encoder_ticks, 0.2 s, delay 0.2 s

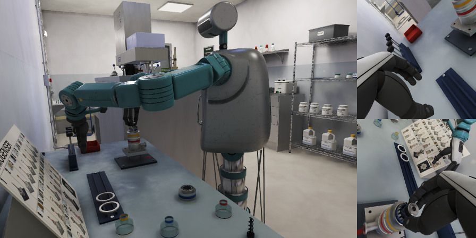R joints 91 -1 -90 73 96 -53 -17, 445 155 188, 0 0 -100, 4 100 0, 25, tips 14 26 124, 24 67 125, 6 66 125. L joints 57 71 -52 81 104 -62 -45, 498 432 152, 0 0 -100, -71 71 0, 52, tips 15 -13 125, 24 -80 126, 7 -80 126. Torso joints 365. Base. Camera -109 1109 393, 32 -93 -18, -95 -32 -3
3080,2040,1019,2880,3145,1445,1849,25,14,26,124,24,67,125,6,66,125,2697,2855,1454,2969,3227,1344,1534,52,15,-13,125,24,-80,126,7,-80,126,365,0,0,2048

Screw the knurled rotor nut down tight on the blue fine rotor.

3038,1906,1125,2570,3302,1191,1306,15,15,31,124,24,63,126,6,62,125,2697,2856,1453,2971,3227,1344,1535,52,15,-13,125,24,-81,126,7,-80,126,365,0,0,2048
